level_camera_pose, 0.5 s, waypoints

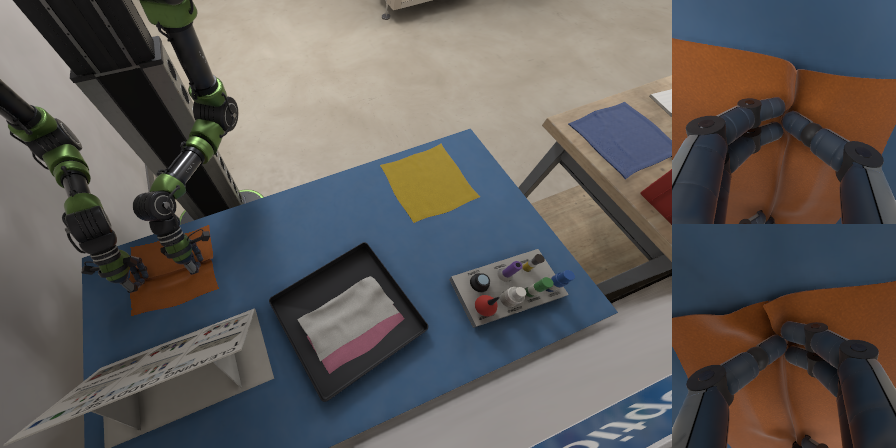R -603 901 305, -1 100 2, -25 -2 97, 0, tips 0 -7 143, 12 6 145, -12 8 145. L -446 902 356, -1 100 2, 37 2 -93, 0, tips 0 8 143, 12 -8 145, -12 -7 145. Base. Camera 1738, -2 88 47, 100 3 0
R349725326499600502475498597000t500500500i500500500m500500500 L389725339499600502537502407000t500500500i500500500m500500500 B500500500

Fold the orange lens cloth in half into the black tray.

R349725326499600503475497597000t500504499i500497499m500498499 L389725339500600502537502407000t500498499i500502499m500503499
